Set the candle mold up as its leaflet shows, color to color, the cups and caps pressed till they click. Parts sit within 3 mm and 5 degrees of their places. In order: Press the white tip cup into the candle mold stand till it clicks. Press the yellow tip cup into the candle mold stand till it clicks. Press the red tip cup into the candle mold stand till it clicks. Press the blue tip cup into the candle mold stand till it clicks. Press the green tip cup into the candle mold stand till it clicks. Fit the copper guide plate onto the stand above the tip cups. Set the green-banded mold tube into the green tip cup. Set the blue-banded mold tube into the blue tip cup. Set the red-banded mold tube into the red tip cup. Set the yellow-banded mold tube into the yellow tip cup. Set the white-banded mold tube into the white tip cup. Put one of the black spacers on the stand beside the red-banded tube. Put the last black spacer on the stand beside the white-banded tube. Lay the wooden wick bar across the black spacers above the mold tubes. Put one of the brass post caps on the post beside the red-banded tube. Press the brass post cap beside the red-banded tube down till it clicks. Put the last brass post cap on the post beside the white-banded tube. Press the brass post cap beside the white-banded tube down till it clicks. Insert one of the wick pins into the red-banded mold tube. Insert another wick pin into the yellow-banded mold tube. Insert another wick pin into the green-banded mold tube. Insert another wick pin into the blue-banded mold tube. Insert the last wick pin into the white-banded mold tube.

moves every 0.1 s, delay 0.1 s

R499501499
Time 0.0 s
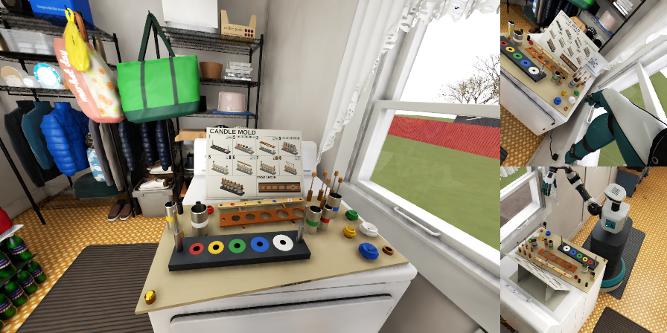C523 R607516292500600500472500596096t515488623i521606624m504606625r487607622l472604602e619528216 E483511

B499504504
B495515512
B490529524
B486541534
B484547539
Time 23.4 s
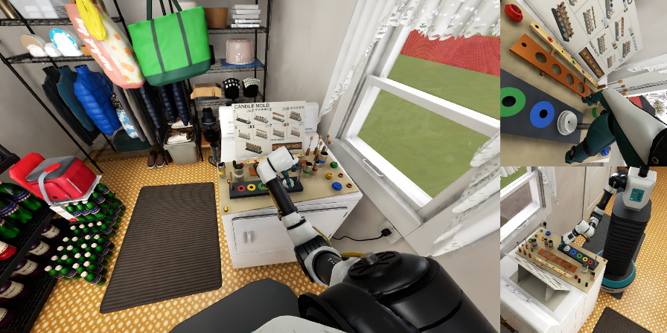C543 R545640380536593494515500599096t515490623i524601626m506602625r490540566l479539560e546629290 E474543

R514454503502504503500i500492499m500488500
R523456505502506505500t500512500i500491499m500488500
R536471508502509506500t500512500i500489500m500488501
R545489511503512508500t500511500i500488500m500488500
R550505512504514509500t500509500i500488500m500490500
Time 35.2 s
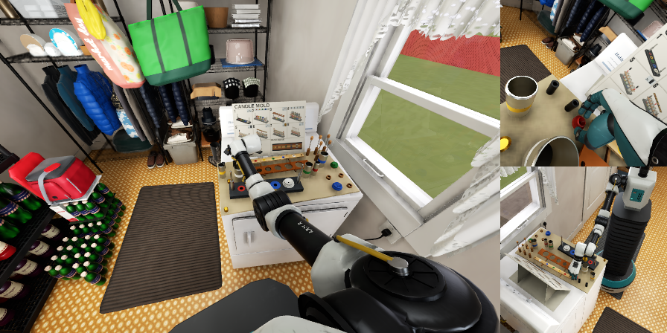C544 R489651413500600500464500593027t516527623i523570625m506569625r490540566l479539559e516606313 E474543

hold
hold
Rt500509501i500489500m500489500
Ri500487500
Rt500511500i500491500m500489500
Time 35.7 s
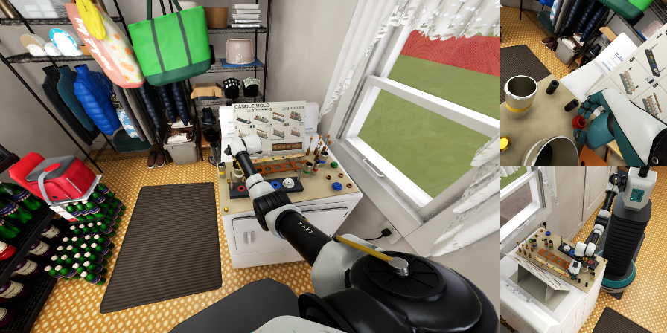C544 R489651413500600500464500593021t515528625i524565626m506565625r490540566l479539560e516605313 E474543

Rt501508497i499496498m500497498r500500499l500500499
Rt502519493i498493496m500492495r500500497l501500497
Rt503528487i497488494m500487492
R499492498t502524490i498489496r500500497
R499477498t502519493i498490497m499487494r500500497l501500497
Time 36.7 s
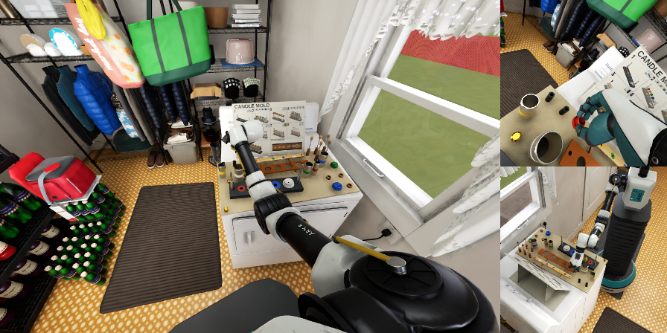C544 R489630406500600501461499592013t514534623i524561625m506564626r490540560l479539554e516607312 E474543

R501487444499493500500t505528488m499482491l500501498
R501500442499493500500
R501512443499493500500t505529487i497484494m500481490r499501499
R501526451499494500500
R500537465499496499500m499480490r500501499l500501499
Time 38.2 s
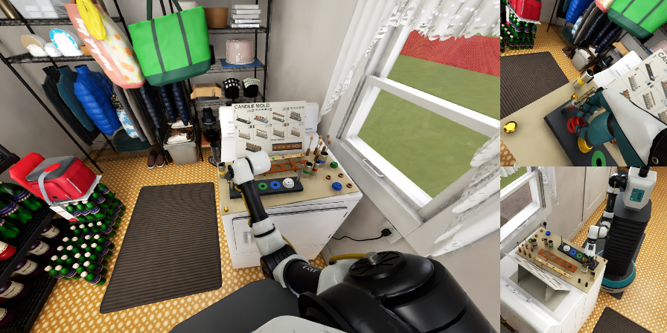C543 R490642372500600501448499585013t516533624i524560625m506562626r490543556l478542551e521630284 E474543

R500503498504500499500
R500504498504500499500
R499505498505500499500
R499509498
R499512498
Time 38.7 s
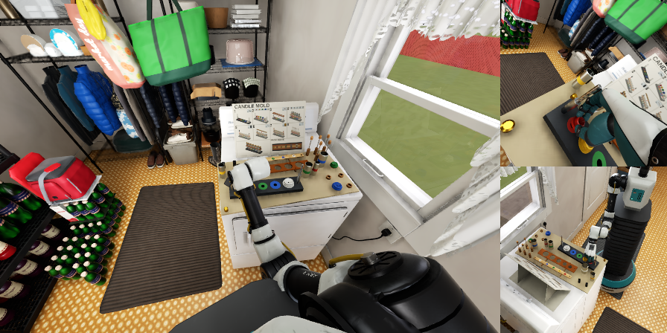C543 R490644372501600509448493585013t516533624i524560625m506562626r490543556l478542551e521632279 E474543

R499515499t502521493
R499516500
R500519499500500500500
R500525499t503525490i498489496m500485492
R499525499t503529488i497487495m500485493
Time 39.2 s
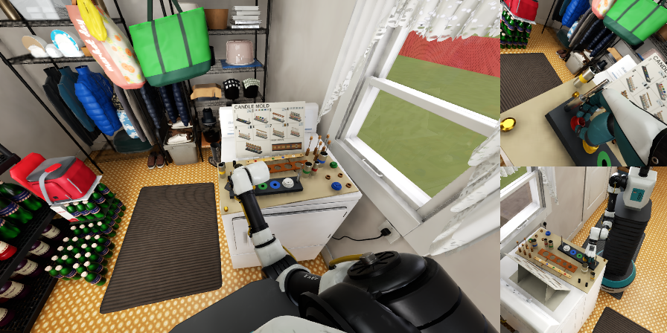C543 R489647374500599511448490585013t515533624i524559625m506562625r490543556l478542551e522633279 E474543

R499524500t504531486i497485494m500484492
R499517499497499499500
R499509499
R499504499m499483492
R499500499
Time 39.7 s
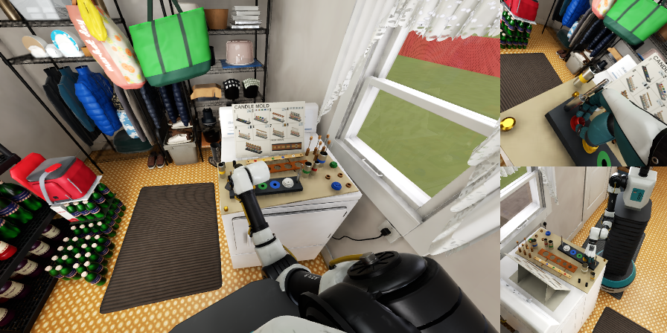C543 R490647373501599510448492585012t515534623i525559625m507563626r490543556l478542551e522633279 E474543

R499499499
hold
hold
R498499499t502516494i498492497m499491496
Rt500499500i500499500m500499500
R499498499t500498500i500502500m500502500
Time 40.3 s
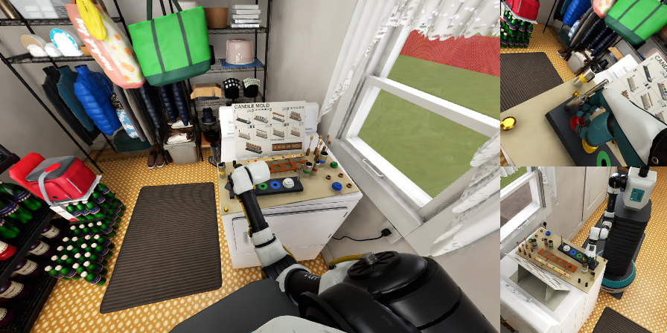C543 R490647372501600509448493585013t514533624i525560625m506563626r490543556l478542551e522632278 E474543

R499495499t500496500i500504500m501505500
R499485499t501491500i500511500m500511500r500499502l500499501
R500472497t501483500i499517500m500514499r500496504l501497503
R503460492t501487500i499513500r500499505l500498504
R507457484r500499503l501498506
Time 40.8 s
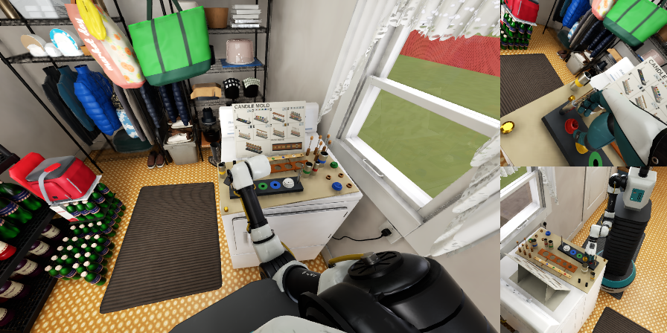C543 R490638371501600510448492585040t515520624i525574625m507575625r490541558l478540553e520631280 E474543

R512473473t500498500m500501500r499501505
R516496465l501500504
R513512471l500500502
R507515484r500500502l500500502
R501511494
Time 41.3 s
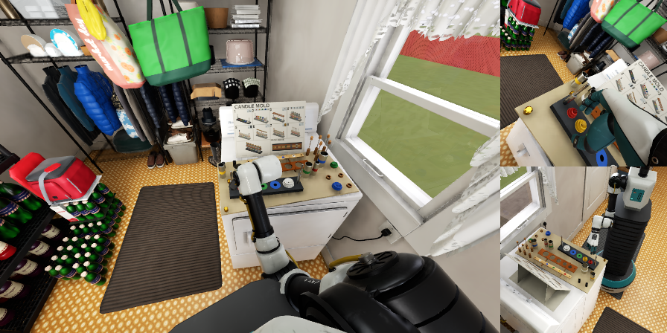C543 R496631359501600510448492585047t515515624i524578625m507578625r490541564l479539559e522633275 E474543

hold
R498502500r500499501
hold
hold
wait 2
B499496497
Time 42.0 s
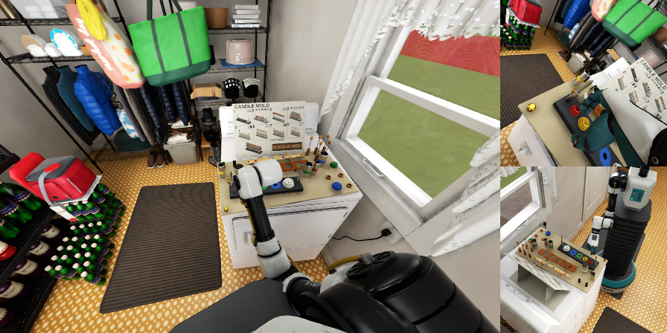C543 R496633359501600509448493585047t515515624i524578625m507578625r490540566l478539560e522634272 E474543

B496489492
B493481486
B491475480
B489469476
B487463472
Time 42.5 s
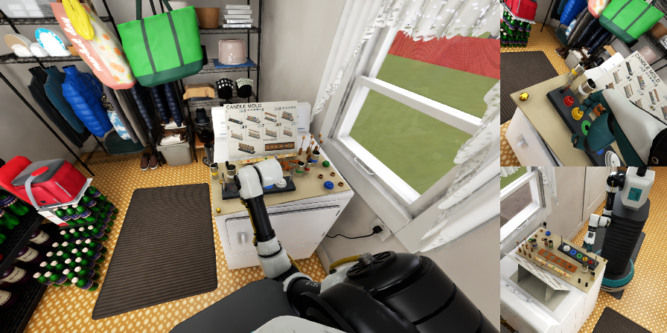C543 R497633359501600509448493585047t515515624i524578625m507578625r490540566l478539560e524634272 E474543

B485459469
B484458467
B484458467
B485459468
B486462470
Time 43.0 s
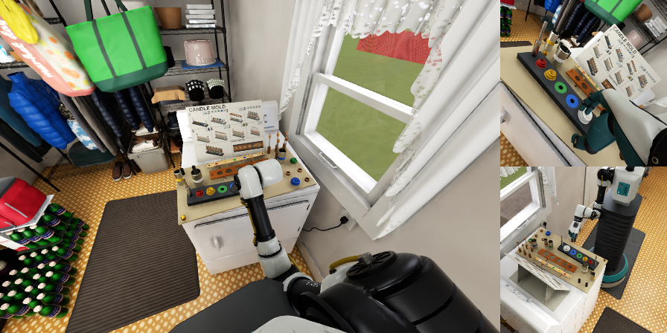C543 R496634358501600509448493585047t515515624i524578625m507578625r490540566l478539560e525634272 E474543

B487465473
B489470477
B491476482
B494484487
B497491493
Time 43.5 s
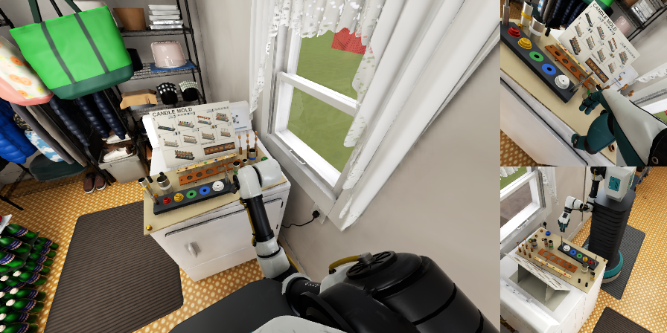C543 R495633358501600509448492585047t515515624i524578625m507578625r490540566l478539560e521634272 E474543

hold
hold
hold
hold
hold
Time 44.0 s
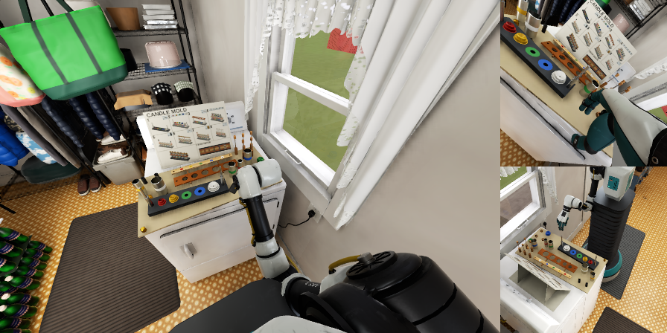C543 R496633358501600509448493585047t515515624i524578625m507578625r490540566l478539560e523634272 E474543

hold
hold
hold
hold
R503502506500505500500
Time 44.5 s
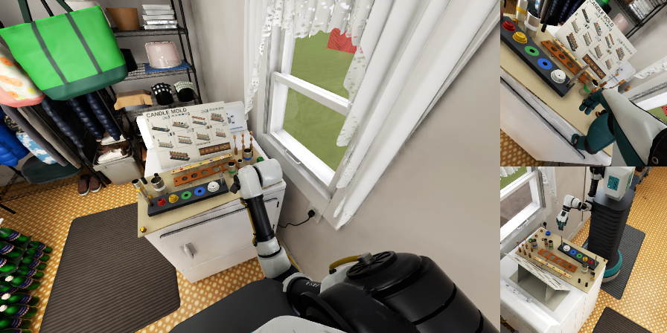C543 R496633359501600509448493585047t515515624i524578625m507578625r490540566l478539560e522634272 E474543

R508503513499511501500
R512503518498516501500
R513503521498518501500
R514504523498519501500
R514504524498520501500
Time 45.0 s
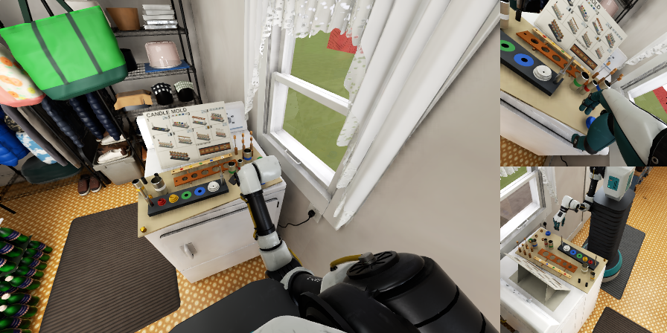C543 R501634365501600507466494594047t515515624i524578625m507578625r490540566l478539560e525633277 E474543

R514504524498520501500
R514505523499520501500
R514506522499519500500
R514507523498519500500
R513509521498518501500
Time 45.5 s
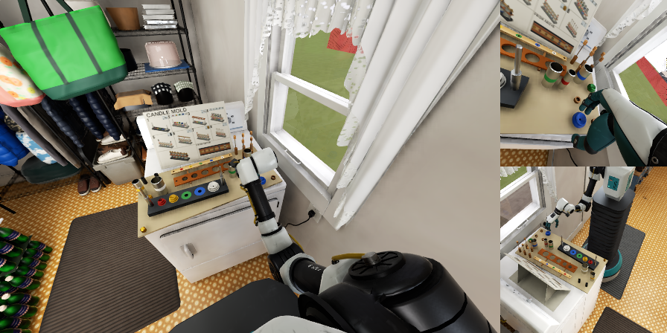C543 R508637378501600503500497600047t515515624i524578625m507578625r490540566l478539560e526630286 E474543

R512511518499517501500
R508514512500511500500
R503515506500505500500
R501510501500502500500
R500504499
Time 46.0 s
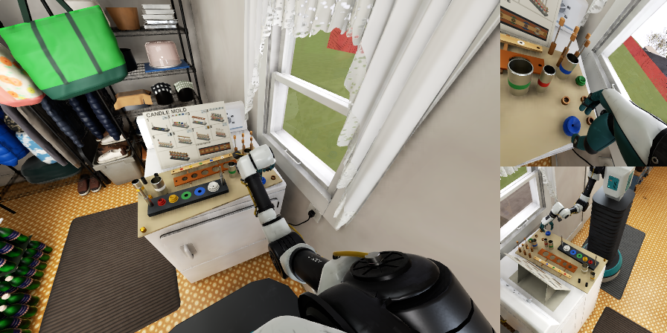C543 R513643386500600500524500597047t515515624i524578625m507578625r490540566l478539560e527627291 E474543

hold
hold
hold
R499508498
R499515498
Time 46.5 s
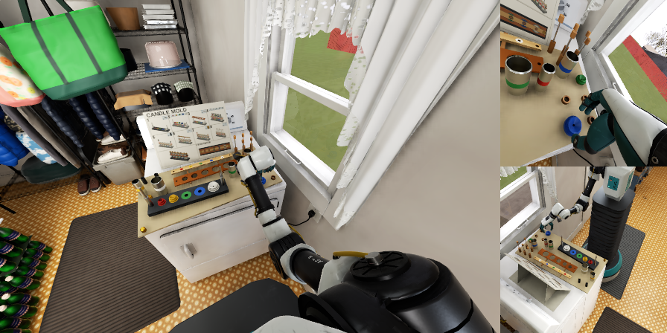C543 R514644386500600500524500597047t515515624i524578625m507578625r490540566l478539560e527627291 E474543

R500517498
R500513498
R500507498
hold
hold
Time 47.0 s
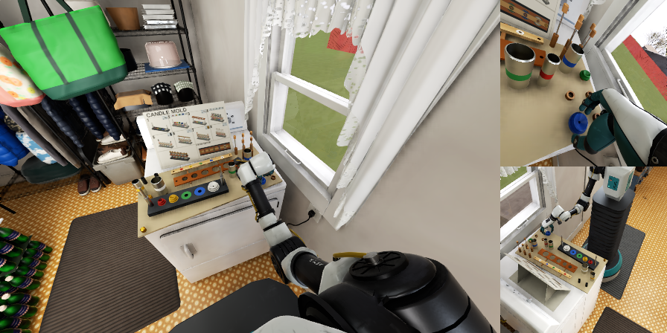C543 R514650386500600500524500597047t515515624i524578625m507578625r490540566l478539560e528629289 E474543

hold
Rt500512500i500489500m500488500
hold
Rt500511500i500489500m500489500
Rt500497500m500499499
Rt501510498i499496499m499493497r500500499l501500499
Rt502524493i498490497m499488495r500500497l501500497
